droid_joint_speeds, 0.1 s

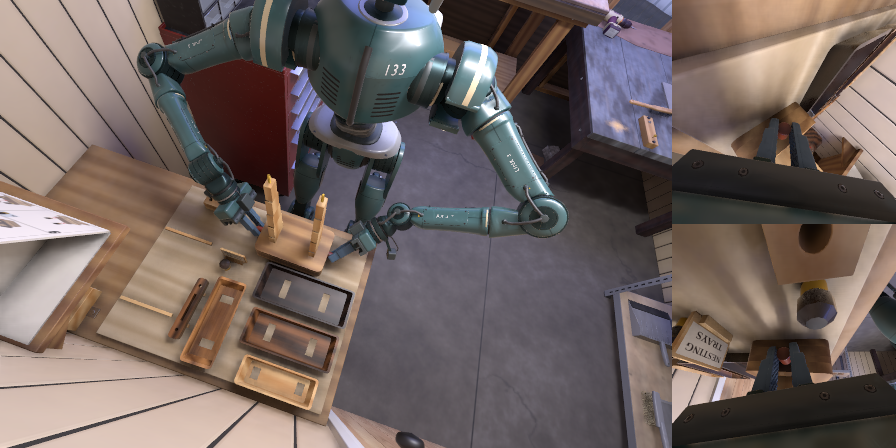R joints 33 63 -59 117 -99 47 127, 388 -157 43, 18 61 -77, -98 2 -21, 17. L joints 73 49 -124 124 -25 -36 36, 391 67 44, 58 -63 -52, 67 -1 75, 16. Torso joints 467. Base. Camera 682 63 828, -44 -2 -90, -30 95 12

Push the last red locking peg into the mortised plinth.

[0.00, 0.00, 0.00, 0.00, 0.00, 0.00, 0.00, 0.74, 0.00, 0.00, 0.00, 0.00, 0.00, -0.01, 0.00, 0.73, 0.000, 0.000, 0.000, 0.00]
